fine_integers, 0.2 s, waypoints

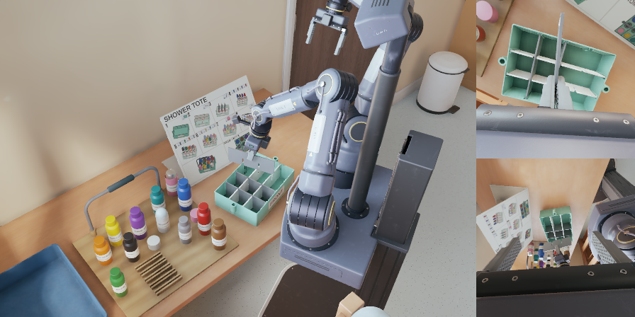R 279 -443 470, 8 38 -92, -98 21 0, 110. L 374 -62 201, 20 2 -98, 6 -100 -1, 3. Base. Camera -168 1067 1412, 33 -63 -70, -89 -46 0
27883,-44330,47011,-17708,21881,3548,11000,37390,-6163,20054,-31119,-963,-3129,276,0,0,0

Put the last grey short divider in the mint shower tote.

27951,-44298,47029,-17712,21881,3542,11000,34736,-13186,16854,-31305,1869,-3102,0,41,15,-3
